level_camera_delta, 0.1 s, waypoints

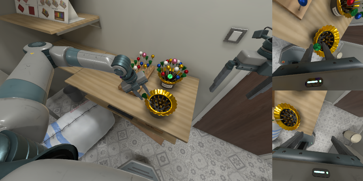R 395 316 273, 0 100 0, 96 0 -28, 128. L 53 476 381, 45 89 8, 86 -45 24, 42. Base. Camera 642, 0 75 67, 100 0 0

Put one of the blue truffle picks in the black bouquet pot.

R500500500500500500500 L491484500500500500500
